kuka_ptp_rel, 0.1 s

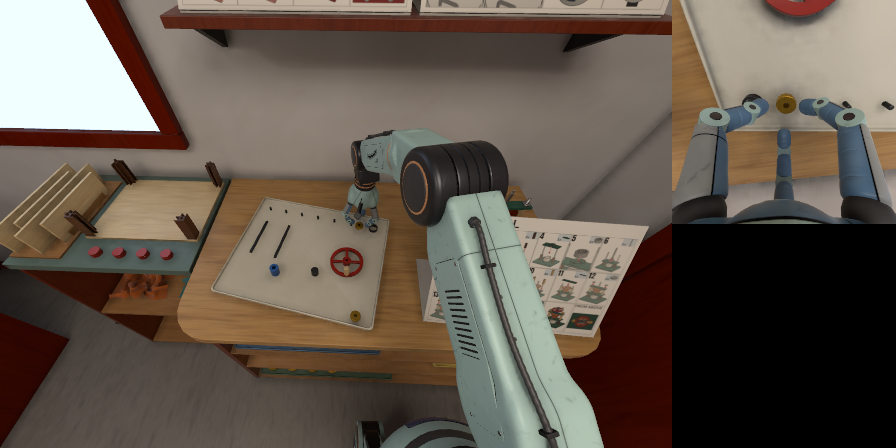R joints -15 52 67 -2 54 -33, 606 164 48, 1 0 -100, 65 76 0, 40, tips 0 -28 147, 24 14 147, -24 14 147. Torso joints 304. Base. Camera 46 214 701, 63 3 -77, 5 -100 0

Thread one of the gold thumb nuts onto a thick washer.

PTP_REL {A1 -0.10, A2 0.23, A3 0.10, A4 -0.02, A5 -0.32, A6 0.12}
GRIP(40.5)
